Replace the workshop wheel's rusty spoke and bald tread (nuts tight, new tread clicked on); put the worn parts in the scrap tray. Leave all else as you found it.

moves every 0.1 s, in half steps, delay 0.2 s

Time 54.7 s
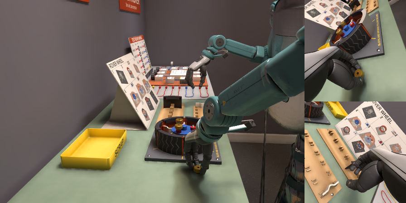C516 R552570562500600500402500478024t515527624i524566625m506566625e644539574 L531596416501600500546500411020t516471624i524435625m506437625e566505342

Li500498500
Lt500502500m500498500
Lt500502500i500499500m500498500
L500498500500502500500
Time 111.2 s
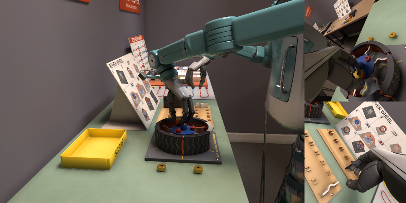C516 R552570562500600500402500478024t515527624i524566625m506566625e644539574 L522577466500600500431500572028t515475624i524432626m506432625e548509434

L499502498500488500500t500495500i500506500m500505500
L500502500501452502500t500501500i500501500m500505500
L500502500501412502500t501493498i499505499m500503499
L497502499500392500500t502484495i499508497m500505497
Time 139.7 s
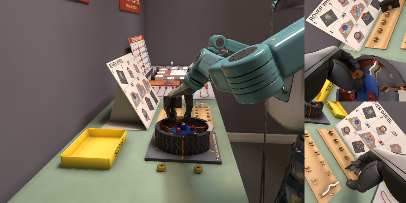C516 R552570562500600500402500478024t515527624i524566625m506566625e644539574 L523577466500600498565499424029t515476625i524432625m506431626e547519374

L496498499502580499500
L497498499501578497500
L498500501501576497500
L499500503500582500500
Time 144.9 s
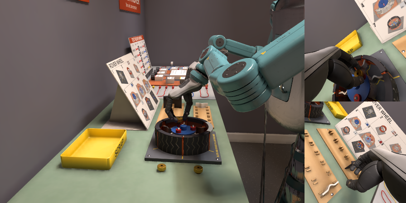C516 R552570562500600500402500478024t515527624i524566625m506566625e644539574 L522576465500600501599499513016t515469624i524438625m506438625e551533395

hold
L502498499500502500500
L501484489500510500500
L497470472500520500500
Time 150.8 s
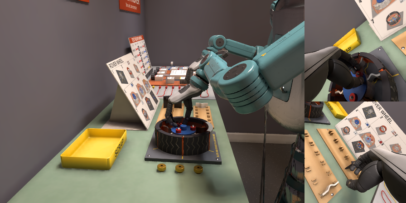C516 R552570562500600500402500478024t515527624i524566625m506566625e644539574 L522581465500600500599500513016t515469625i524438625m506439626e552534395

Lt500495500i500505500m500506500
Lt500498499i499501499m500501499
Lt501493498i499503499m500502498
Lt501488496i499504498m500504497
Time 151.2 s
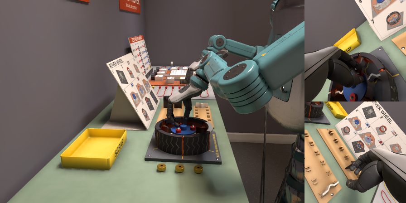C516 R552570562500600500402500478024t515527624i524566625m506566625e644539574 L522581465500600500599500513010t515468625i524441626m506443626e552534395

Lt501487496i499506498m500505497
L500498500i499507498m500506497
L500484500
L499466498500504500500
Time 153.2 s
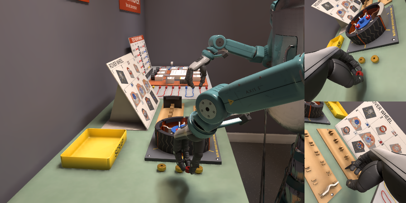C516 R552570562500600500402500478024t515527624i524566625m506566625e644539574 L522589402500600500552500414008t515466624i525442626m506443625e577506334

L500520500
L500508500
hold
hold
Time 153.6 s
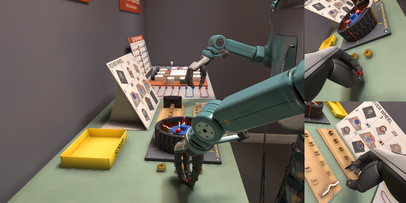C516 R552570562500600500402500478024t515527624i524566625m506566625e644539574 L522596402500600500546500411008t515466624i525442626m506443625e574510337

Lt501493498i499504499m500503499
Lt500499500i500501500m500501500
Lt500501500i500499500m500499500
L500500500t500501500i500498500m500498500
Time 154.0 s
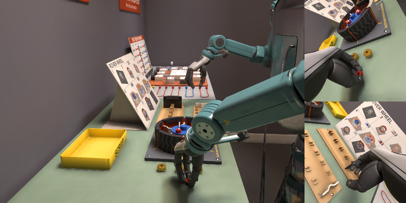C516 R552570562500600500402500478024t515527624i524566625m506566625e644539574 L522596402500600500546500411009t515466624i525442626m507443625e574510337

Lt500501500i500497500m500498500
Lt500502500i500497500m500497500
Lt500506500i500493500m500493500
Lt500505500i499494500
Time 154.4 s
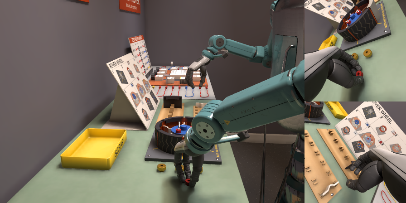C516 R552570562500600500402500478024t515527624i524566625m506566625e644539574 L522596402500600500546500411013t515468625i525439626m507441626e574510337

Lt500502500i499496500
Li499500500
L500494500
L500480500
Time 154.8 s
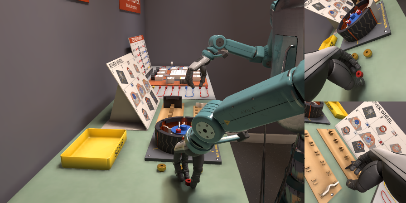C516 R552570562500600500402500478024t515527624i524566625m506566625e644539574 L522596402500600500546500411024t515472625i524433626m507434626e574510337

L500462500
L500442500
L500422506
L502406520500502500500
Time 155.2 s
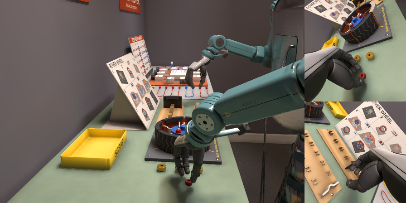C516 R552570562500600500402500478024t515527624i524566625m506566625e644539574 L522589402500600500546500411023t515472625i524434626m507434626e576507335

L503410547
L505442582
L506474609e436510544
L506490622
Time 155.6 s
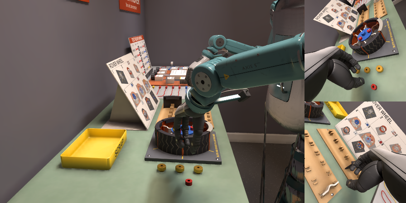C516 R552570562500600500402500478024t515527624i524566625m506566625e644539574 L523573409500600500545500411023t515472625i523434626m507434626e577503334

L506496624500502500500
L508500623
L507502620
L507508613
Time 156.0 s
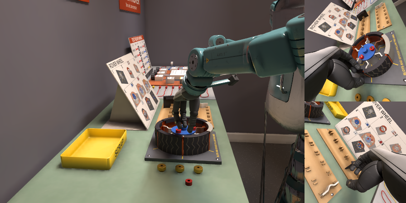C516 R552570562500600500402500478024t515527624i524566625m506566625e644539574 L524571434500600499544499410023t515472625i523434626m507434626e562506345

L505518595
L504528560
L502536527
L501538508e501514510
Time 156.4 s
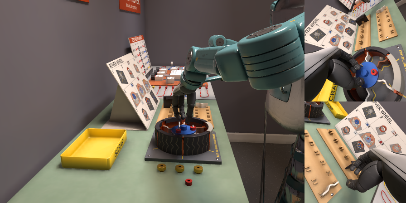C516 R552570562500600500402500478024t515527624i524566625m506566625e644539574 L525574457500600499544499410023t515472625i523434626m507434626e550515365

L499532503
hold
hold
L499500498
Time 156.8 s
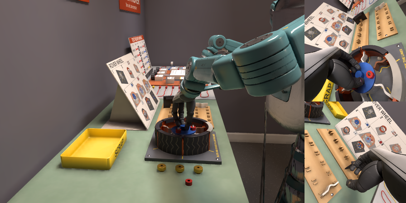C516 R552570562500600500402500478024t515527624i524566625m506566625e644539574 L525581458500600500544499410023t515472625i523434626m507434626e550518367

hold
Lt500497500i500503500m500502500
Lt500494500i500506500m500506500
Lt500494500i500506500
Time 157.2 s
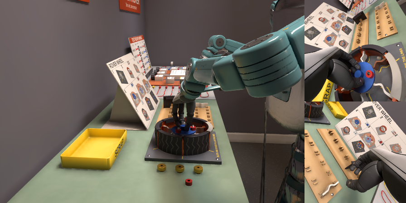C516 R552570562500600500402500478024t515527624i524566625m506566625e644539574 L525581458500600500544500410022t515472625i523435626m507434626e550518367

Lt500499500i500506500m500506500
Lt500495499i500503499m500502499
Lt501489497i499505498m499504498
L502500499t502483494i499506497m499505496
L500488500m500506497
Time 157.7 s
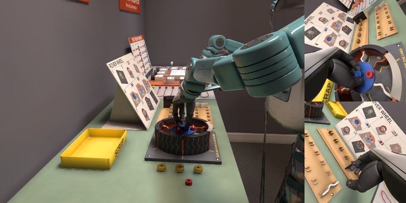C516 R552570562500600500402500478024t515527624i524566625m506566625e644539574 L525581458500600500544500410016t515470625i524439626m507439626e550518367

L500474500t502484495i499508497m500508497
L498466501i498509497
L497464499
L485466486
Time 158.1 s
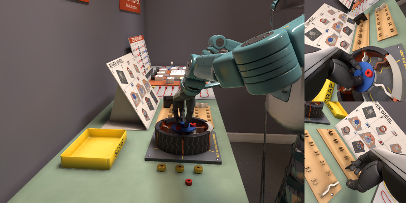C516 R552570562500600500402500478024t515527624i524566625m506566625e644539574 L525577458500600500544500410014t515467624i525439625m506438625e550517366

L471472467
L452484448
L439494435
L433500429
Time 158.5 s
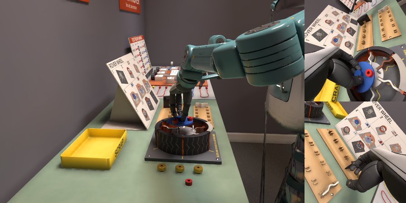C516 R552570562500600500402500478024t515527624i524566625m506566625e644539574 L521571453500600500544500410014t515468624i524439625m506439625e550513363

L431502428
L431502428
L431502428
L431506430
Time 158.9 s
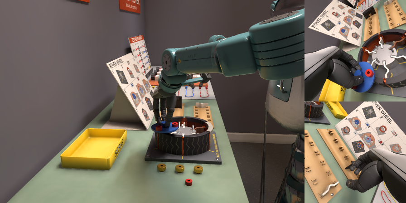C516 R552570562500600500402500478024t515527624i524566625m506566625e644539574 L507571439500600500544500410014t515468624i524439625m506439625e553509357

L433510429
L442532437e498510507
L452554448e493522519
L469572468e495534525
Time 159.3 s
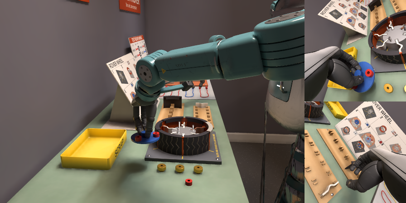C516 R552570562500600500402500478024t515527624i524566625m506566625e644539574 L493573424501600500544500410014t515468624i524439625m506439625e554509355

L487576487e498538526
L497566497e498534521
L500548500e499524517
L500532500
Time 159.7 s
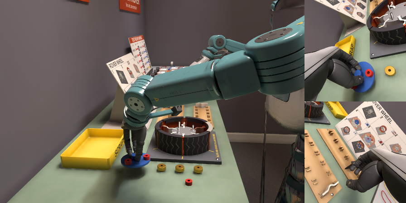C516 R552570562500600500402500478024t515527624i524566625m506566625e644539574 L487588418501600500544500410014t515468624i524439625m506439625e553515360

L500524500
L500516500
hold
hold
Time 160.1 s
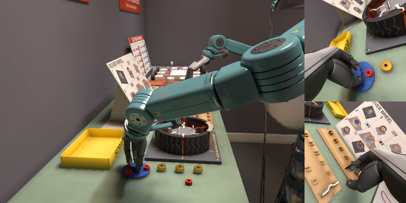C516 R552570562500600500402500478024t515527624i524566625m506566625e644539574 L487595418500600500544500410014t515468624i524439625m506439625e553519363

hold
Lt500491497i499505498m500505498
Lt500498500i500501500m500501500
Lt500501500i500499500m500499500
Lt500501500i500498500m500498500
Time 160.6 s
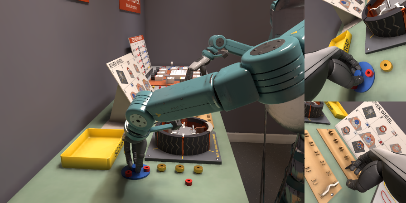C516 R552570562500600500402500478024t515527624i524566625m506566625e644539574 L487595418500600500544500410014t515468624i524439625m506439625e553520363

Lt500501500i500498500m500498500
Lt500502500i500497500m500497500
Lt500503500i500497500m500497500
hold
Lt500501500
hold
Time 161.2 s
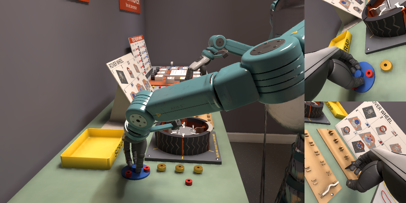C516 R552570562500600500402500478024t515527624i524566625m506566625e644539574 L487595418500600500544500410024t515473625i524434625m506434626e553520363

L500494500
L500480500
L500458500500502500500
L502432499
L511414509502502499500
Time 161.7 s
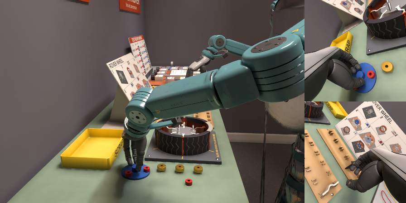C516 R552570562500600500402500478024t515527624i524566625m506566625e644539574 L487592418500600500544500410024t515473625i524434625m506434626e553519363

L533410529
L558426555500504500500e505456471
L581460575e500470485
L593488586499504498500
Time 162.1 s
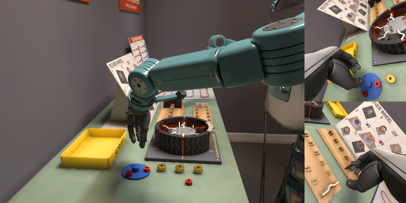C516 R552570562500600500402500478024t515527624i524566625m506566625e644539574 L492575422500600500543500410024t515473625i524434625m506434626e554511357

L596498591
L598500590501502497500
L598500590501504497500
L596500591
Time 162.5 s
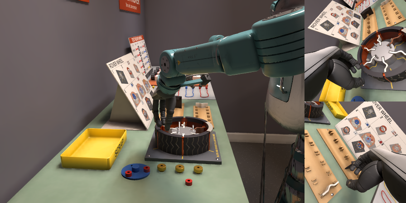C516 R552570562500600500402500478024t515527624i524566625m506566625e644539574 L511571440500600499541500409024t515473625i524434625m506434626e553508355

L593502588500502500500
L584510578500502500500
L560524556
L536530533
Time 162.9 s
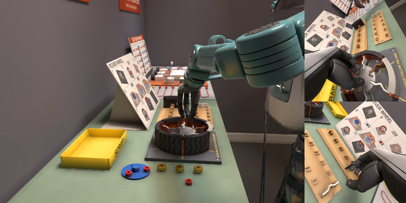C516 R552570562500600500402500478024t515527624i524566625m506566625e644539574 L533572460500600499538499408024t515473625i524434625m506434626e549515366

L515518514502502499500
hold
L500500500
hold
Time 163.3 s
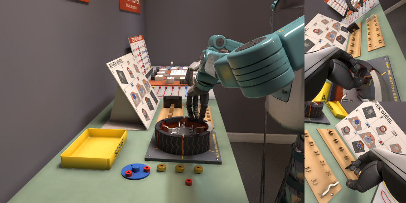C516 R552570562500600500402500478024t515527624i524566625m506566625e644539574 L538576465500600500537500407024t515473625i524434625m506434626e549519370

Lt500498500i500502500m500502500
L499512498t500495499i499502500m500503499e499500503
L499528498t500498500i500501500m500502500e503508503
L500536500i500501500m500501500e506514504
L500534500
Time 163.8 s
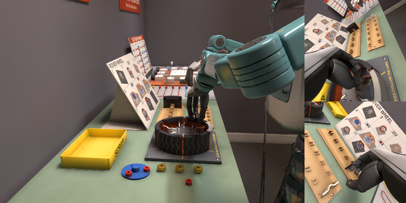C516 R552570562500600500402500478024t515527624i524566625m506566625e644539574 L538579465501600500537500407019t515470624i524436625m506436625e549520370

L500532500
L500530500
L502520499
Li500499500
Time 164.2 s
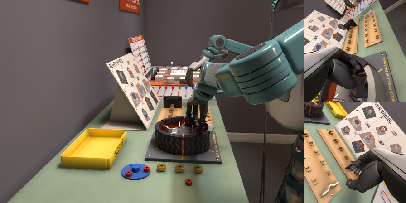C516 R552570562500600500402500478024t515527624i524566625m506566625e644539574 L537585465500600500537500407019t515470625i524437625m506436626e550522371

L503502501498500501500
Li500498500
hold
hold
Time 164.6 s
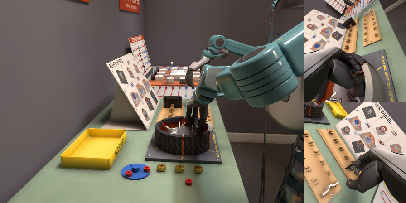C516 R552570562500600500402500478024t515527624i524566625m506566625e644539574 L537587465500600500538500407019t515470625i523438625m506436626e551523371

Li501497501
L501500502500500500500t500495500i501501501m500504500
Lt500494500i501504501m500505500
Lt500494500i500506500m500506500
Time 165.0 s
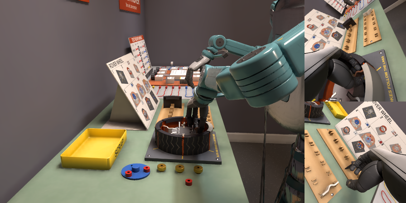C516 R552570562500600500402500478024t515527624i524566625m506566625e644539574 L537587465500600500538500407019t515470625i524436625m506436626e551523371

Lt500494500i500507500m500506500
Lt500494499i500507499m500506499
L500500500t500494499i500507499m500506499
Lt500497499i500503499m500501499
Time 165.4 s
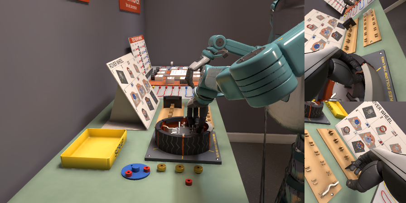C516 R552570562500600500402500478024t515527624i524566625m506566625e644539574 L538587465500600500538500407005t515463625i524443626m506444626e551524371

L503498501t501493498i499503499m500502499
L505496503503500495500t501487495i498506497m499504497
L501496502506500486500t502484494i497508497m499507497
L495494497508500479500
